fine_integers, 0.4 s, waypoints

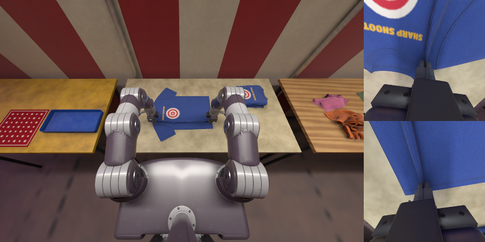R 519 -219 15, 1 0 -100, 100 0 1, 4. L 520 213 15, 0 0 -100, -100 -1 0, 4. Base. Head 0 60. Camera 9 0 912, 50 0 -87, 0 -100 0
51936,-21897,1467,22212,22102,76,399,52002,21349,1450,22266,-22095,-13,417,0,0,0,14,10493

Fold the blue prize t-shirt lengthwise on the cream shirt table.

51900,-21896,3661,22237,22128,49,74,51968,21434,3607,22250,-22076,-67,0,1,4,3,24,10493
